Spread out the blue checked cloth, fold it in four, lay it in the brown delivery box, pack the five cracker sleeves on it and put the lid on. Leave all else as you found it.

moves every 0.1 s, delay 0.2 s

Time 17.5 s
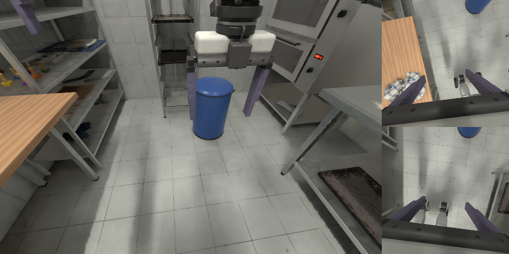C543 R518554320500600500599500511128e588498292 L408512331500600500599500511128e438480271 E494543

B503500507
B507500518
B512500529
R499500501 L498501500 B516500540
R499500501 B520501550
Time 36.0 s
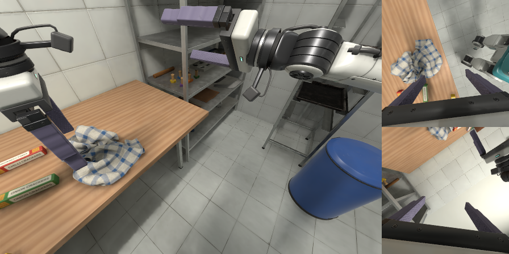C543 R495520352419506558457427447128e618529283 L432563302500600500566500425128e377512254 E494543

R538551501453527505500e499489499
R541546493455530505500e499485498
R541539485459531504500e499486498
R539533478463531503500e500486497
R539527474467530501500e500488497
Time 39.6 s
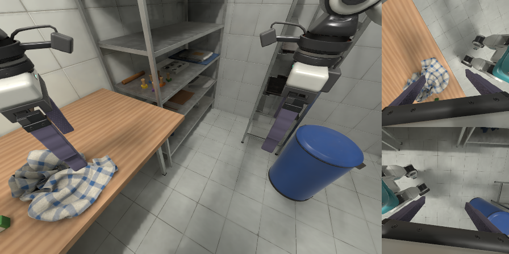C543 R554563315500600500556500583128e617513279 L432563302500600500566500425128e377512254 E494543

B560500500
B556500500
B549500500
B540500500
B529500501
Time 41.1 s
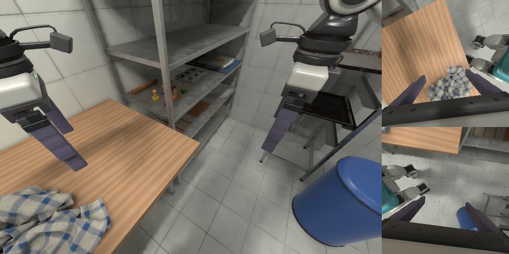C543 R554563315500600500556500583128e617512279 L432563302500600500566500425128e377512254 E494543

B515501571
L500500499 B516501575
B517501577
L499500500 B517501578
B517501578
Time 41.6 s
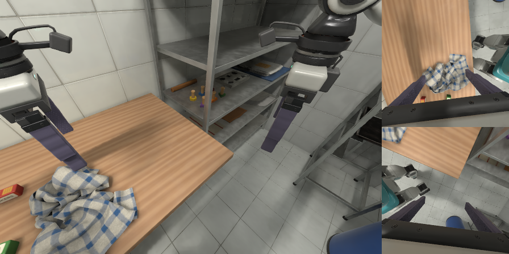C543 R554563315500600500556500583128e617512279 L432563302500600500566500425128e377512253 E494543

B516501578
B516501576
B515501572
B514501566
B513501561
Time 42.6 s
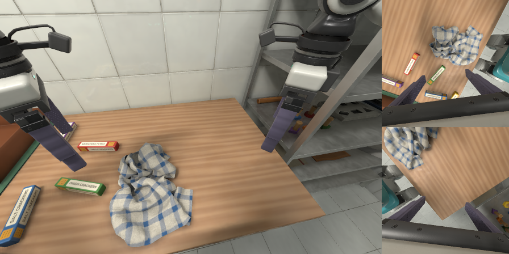C543 R554563315500600500556500583128e617512279 L432563302500600500566500425128e377512253 E494543

R501500500 B502500510
L501500500
hold
hold
hold
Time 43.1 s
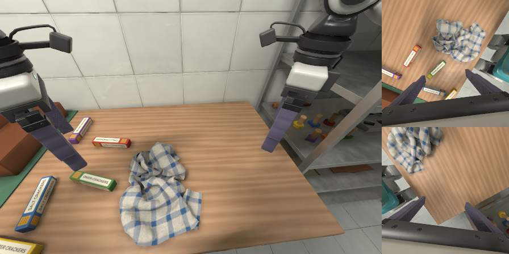C543 R554563315500600500556500583128e617513279 L432563302500600500566500425128e377512254 E494543

hold
hold
R496503499500499500493
R491507497500498500461
R484514493500496500500
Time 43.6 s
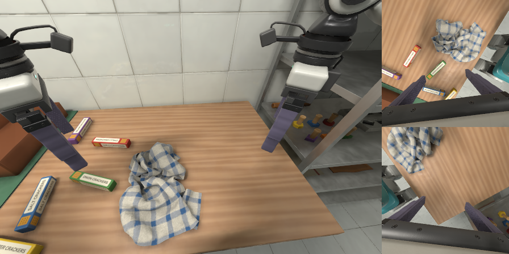C543 R554563315500600500556500583128e617513279 L432563302500600500566500425128e377512254 E494543

R477520491500494500460
R470525489500492500460
R466528487500491500463
R465529486500490501500e479502519
R464529485500490501500e475502520
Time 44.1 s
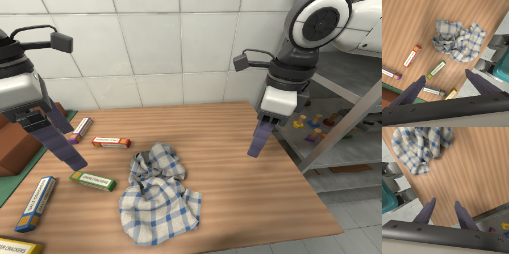C543 R541574311501600500546500589051e613514284 L432563302500600500566500425128e377512254 E494543

R464530486500491501500e473505521
R465530486500491501500e469508521
R465529486500490501500e468509520
R465529486500491501500e466511519
R468526488500492501500e467510516
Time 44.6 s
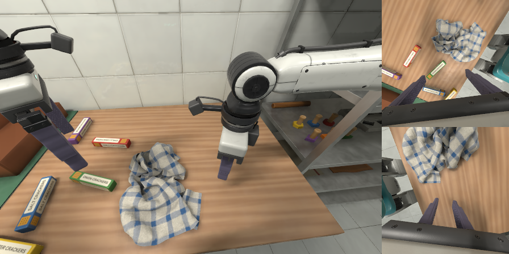C543 R522591302501600500529500596045e598516296 L432563302500600500566500425128e377512254 E494543

R473522490500493500500
R480516492500495501500
R488510495500497501500
R495505498
hold
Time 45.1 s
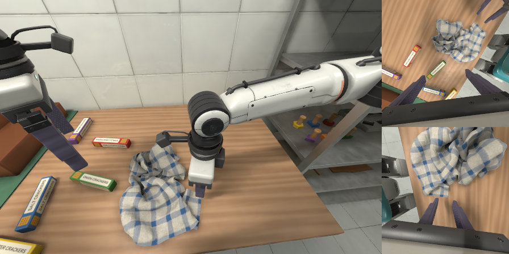C543 R507603297500600500516500599045e581521304 L432564302500600500566500425128e377512254 E494543

hold
R500500500500499500500
hold
hold
R500504500
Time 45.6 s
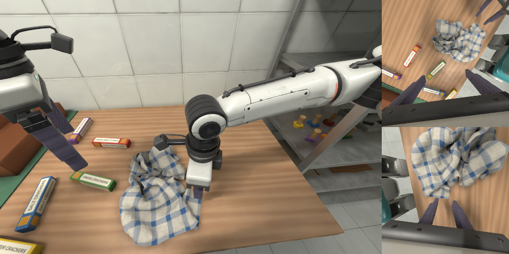C543 R506604296500600500515500599045e580522305 L432564302500600500566500425128e377512254 E494543

R499510500
R498519500500499500500
R497527501500498500500
R498530501500498500500
R499529501e494512502
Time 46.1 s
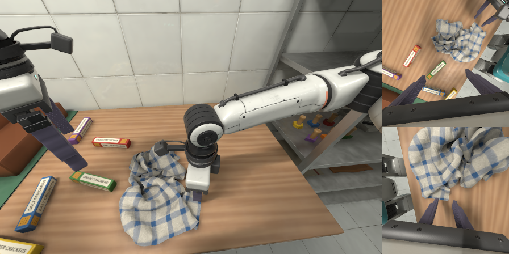C543 R506610297500600500514500599045e579525305 L432564302500600500566500425128e377512254 E494543

R499524500500499501500e495510501
R499517500
R500511500
R500508500
hold
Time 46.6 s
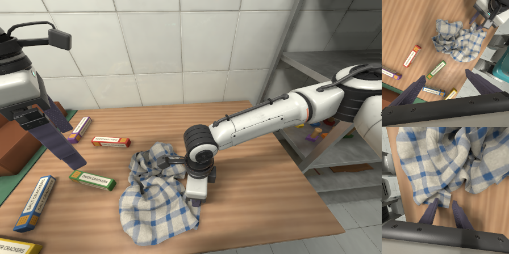C543 R505621297500600500511500599045e576531306 L432562302500600500566500425128e377512254 E494543

hold
hold
hold
R500507500501500500460
R500507500501500500460
R500507500501500500460
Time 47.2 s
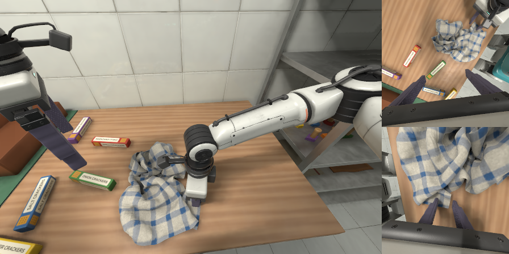C543 R505622297500600499511501599045e576531307 L432563302500600500566500425128e377512254 E494543

R501507502502501499490
R502507503502501499495
hold
R502507502501500500500
hold
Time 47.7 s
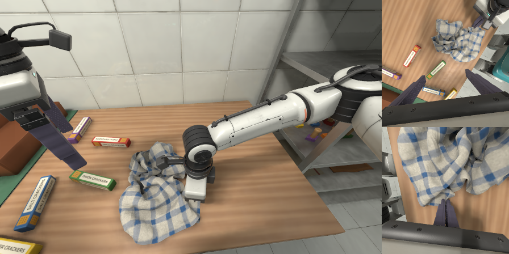C543 R504621297500600499511501599003e575531307 L432562302500600500566500425128e377512254 E494543

R502508502501500500490
hold
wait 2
R504504503
R507499504
R511489506
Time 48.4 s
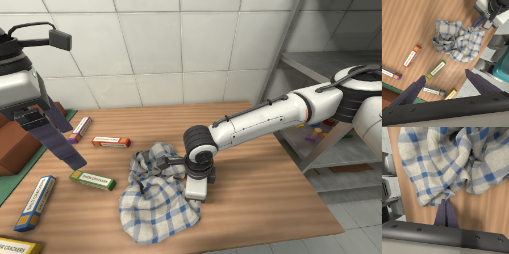C543 R505621297499600500511500599002e576531307 L432562302500600500566500425128e377512254 E494543

R514478507
R517471509
R520468511500500499500
R524467513
R526466514501500498500e525479487
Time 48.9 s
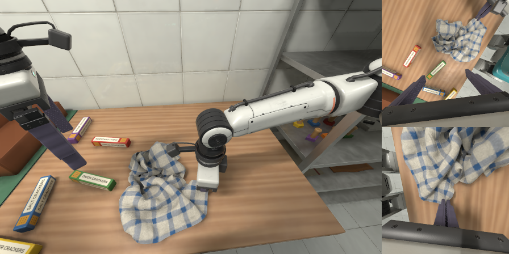C543 R512611301499600500511500599002e584526304 L432562302500600500566500425128e377512254 E494543

R529466516502500498500
R530465519503500497500
R531465519
R532465519502501497500
R532465520503500497500
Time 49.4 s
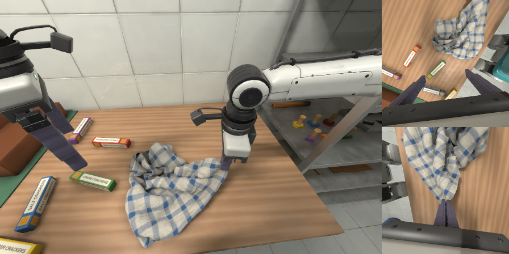C543 R527593310502600503511496599002e598518296 L432563302500600500566500425128e377512254 E494543

R532465520503500497500
R533466519503500497500e516489483
R534466519504500497500
R534467518504500496500
R535468518505500496500
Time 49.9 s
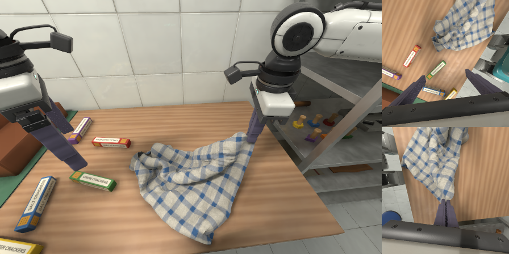C543 R546573320506599508511491599002e609512286 L432563302500600500566500425128e377512254 E494543

R536467519505500496500
R536467519504500496500
R536468519504501496500e506492489
R535468518505501496500e505491489
R533470516505500496500e503488488
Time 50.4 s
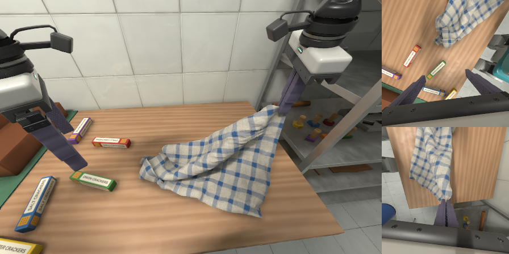C543 R565555331512598516510483598002e616510279 L432563302500600500566500425128e377512254 E494543

R528474514504500497500e502489490
R520481511503500497500e501493494
R513489507502500498500
R506495504
R501498501
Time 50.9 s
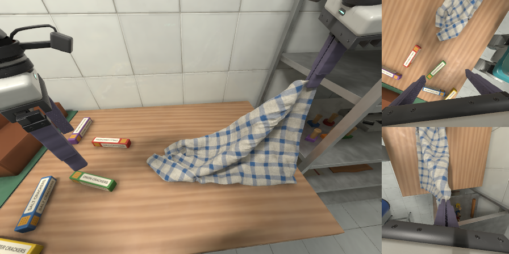C543 R580541338518596522509476597002e617504274 L432563302500600500566500425128e377512254 E494543

hold
hold
R500500500
hold
hold
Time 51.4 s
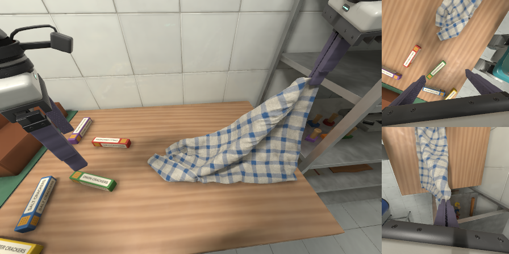C543 R581540339518596522509476597002e617504274 L432563302500600500566500425128e377512254 E494543

hold
hold
hold
hold
hold
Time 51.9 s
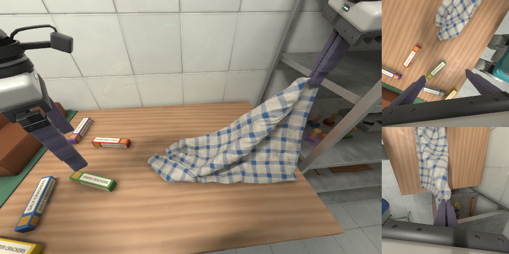C543 R581540339518596522509476597002e617504274 L432563302500600500566500425128e377512254 E494543

hold
hold
hold
hold
L503503503500500500494
L507506507500501500466
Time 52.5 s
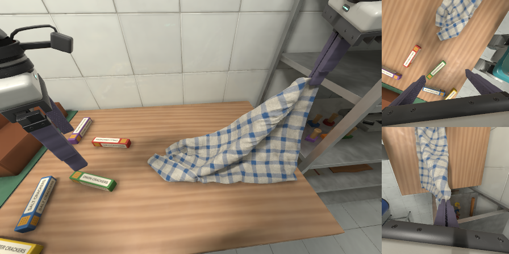C543 R581540339518596522509476597002e617504274 L432563302500600500566500425128e377512254 E494543

L513511513500502500500
L519516518500502500460
L525521523500503500460
L528524526500504500460
L530525528501504500480
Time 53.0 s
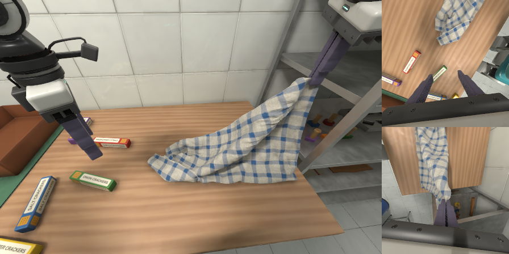C543 R581540339518596522509476597002e617504274 L439569309500600500564500423069e381512260 E494543

L531525529501504500500e526506528
L530525528501504499500e529505527
L530526528501504499500
L530526529501503500500
L530525529501503500500
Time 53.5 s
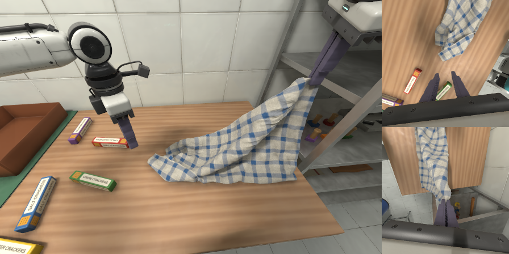C543 R581540339518596522509476597002e617504274 L456583324500600499558500418039e395516276 E494543

L530525529501504500500
L529525527501504500500
L527522525501503499500
L523518522501503499500
L516513516
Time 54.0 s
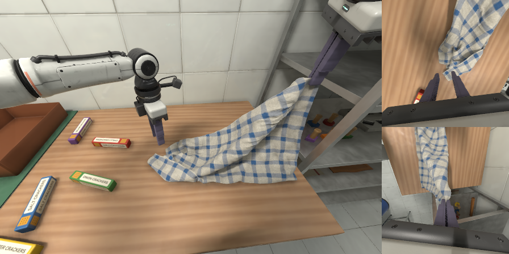C543 R581540339518596522509476597002e617504274 L472598339499600499552500414039e415524289 E494543

L510509510501501500500e515503504
L504504505
L501500502
hold
hold
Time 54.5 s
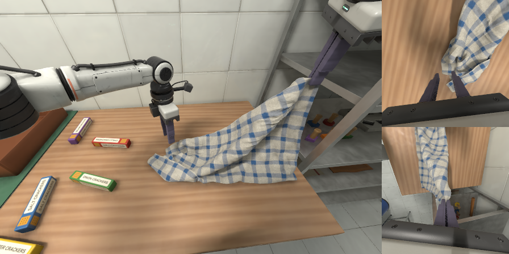C543 R581540339518596522509476597002e617504274 L479603345500600500550500413039e426528293 E494543

hold
L499500499500503500500
L497501498500506500500
L495502497500509500500
L494502496500513500497
L493503494500516500500
L492503493500517500500
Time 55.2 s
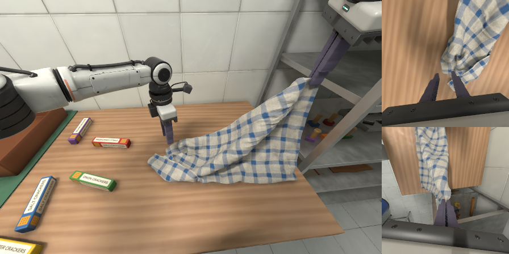C543 R581540339518596522509476597002e617504274 L478603345500600500542500409039e424528293 E494543

L491503494500518500500
L492503494500518500500
L492504493499518500500e491499497
L492503493499518500500
L491503494500518500500
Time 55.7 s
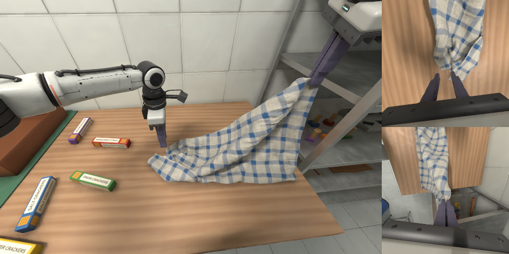C543 R581540339518596522509476597002e617504274 L474605342500600501514501401036e418529291 E494543

L491504494500518500497
L491503493500518500500
L492503493500518500500
L492503494500516500500
L493502495500514500500
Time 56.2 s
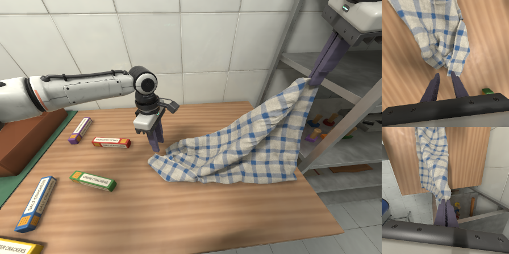C543 R581540339518596522509476597002e617504273 L468607338500600500475500403036e412530289 E494543

L495501497500511500500
L497501498500507500500
hold
hold
hold
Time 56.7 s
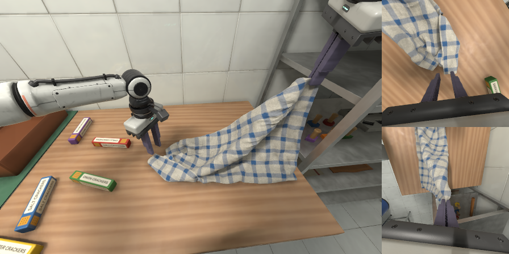C543 R581540339518596522509476597002e617504274 L465608335500600501453501412033e408531287 E494543

L500506500e502499501
L500512499
L499519499500501500500
L499525499
L499525499500501500500
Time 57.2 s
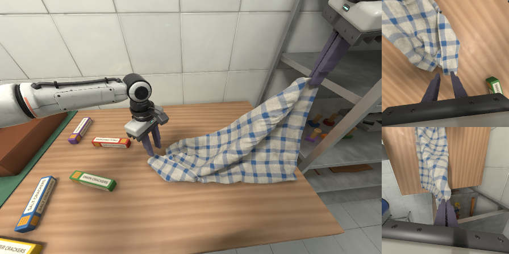C543 R581540339518596522509476597002e617504274 L465611335500600500452501412033e408531287 E494543

L500521499
L500515500
L500509500
hold
hold
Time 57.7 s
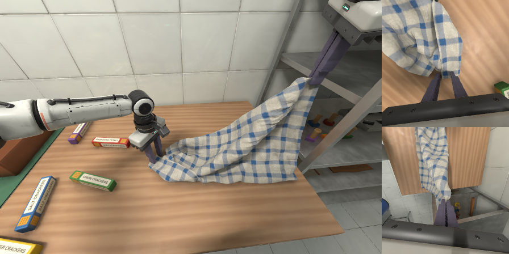C543 R581540339518596522509476597002e617504274 L465622335500600500451500413033e408537288 E494543

hold
L500504500500500500467
hold
hold
hold
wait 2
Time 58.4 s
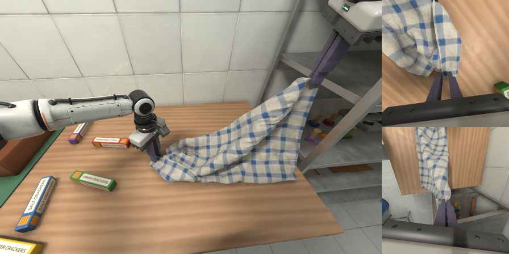C543 R581540339518596522509476597002e617504274 L465622335500600500451500413008e409538288 E494543

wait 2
R500497499 L498499498500499500500
R500494497e500494495 L497493495500497500500
R501489493e500489491 L497483489500494500500e491487496
R502484489e500486489 L496475483500491500500
R503480486e500484486 L494475475500488500500
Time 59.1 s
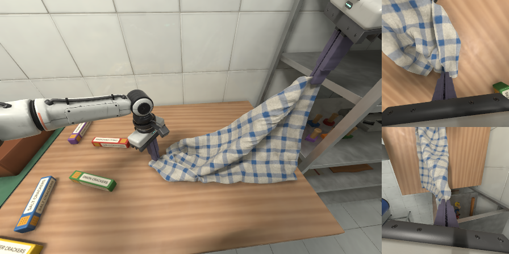C543 R581539338518596522509476597002e617503273 L464621334500600500453500412002e407537287 E494543

R503478484e500484484 L492478467499486500500
R504477482e501488485 L491483459499484500500
R506476481 L490488454499482500500
R506478484 L490492452499482500500
R504482490501500500500 L490494454499483500500
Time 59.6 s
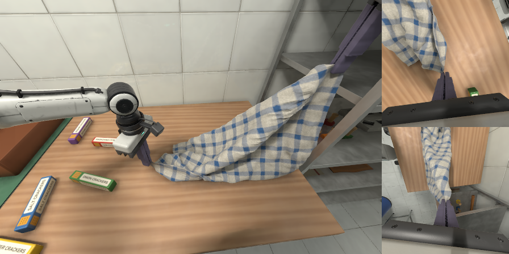C543 R583528330518596523509475596002e618495265 L461609318500600501475501403002e397528280 E494543

R500490505503499500500 L491497462499485501500
R498499520504498500500 L493501470498487501500
R495509537505498500500e492499511 L495505477498490500500e492499493
R492515548506498500500e490500515 L496507483499492500500
R491517551507497500500e490503518 L496507486500493500500
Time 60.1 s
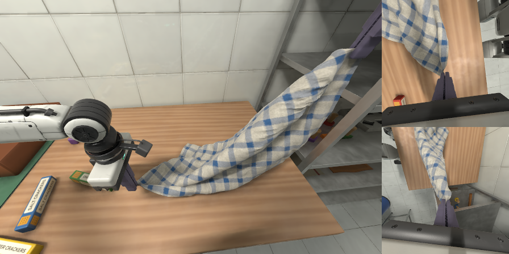C543 R584521329517595526508472596002e617494264 L456606296500600501505501400002e386527271 E494543

R491519551508497501500e491505518 L496507487500493500500
R492523549508497501500e493508517 L498505489500494500500
R493528546507497501500e495514518 L499503492500496500500
R494534543507498501500 L499502495
R495538540506498502500 L499501498499499500500
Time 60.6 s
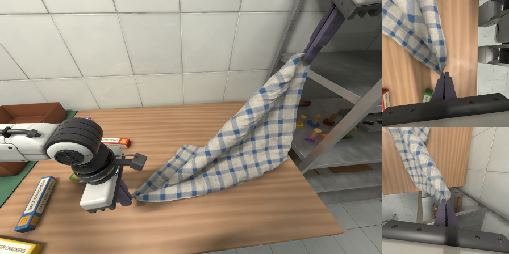C543 R580531356515592537504462592002e611495274 L454610288500600501518501402002e383528268 E494543

R495539538506498502500
R496539537506498501500
R496537534505498501500
R496533530505498501500e494513512
R497525522
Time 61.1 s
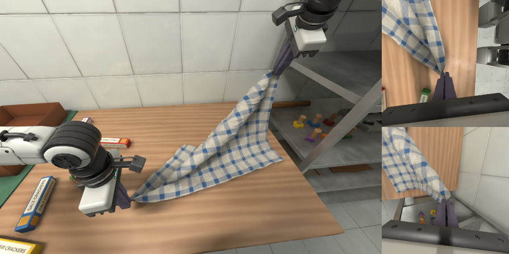C543 R577551378511588546501453588002e608505284 L454610286500600500520500402002e382528268 E494543

R499515514503499500500 L500500500
R500507507
hold
hold
hold
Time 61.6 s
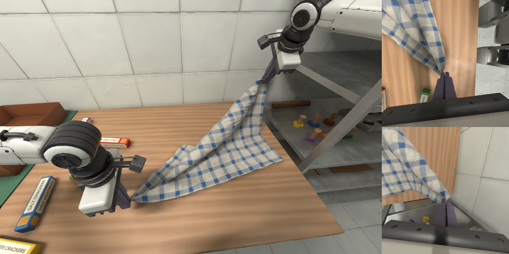C543 R575563388510586551500449586002e606510288 L454610286500600500520500402002e383528268 E494543

hold
hold
hold
hold
hold
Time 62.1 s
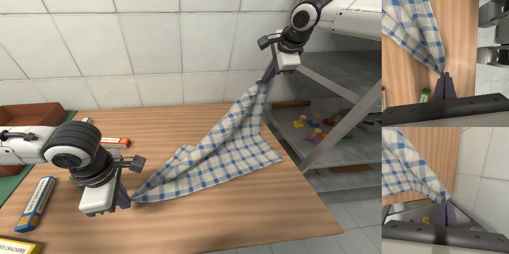C543 R575563388510585551500449586002e606510288 L454610286500600500520500402002e383528268 E494543

R499505503501500501500
R497512506
R495522510501499500500
R493531514502498500500
R492538517502498500500e491514512
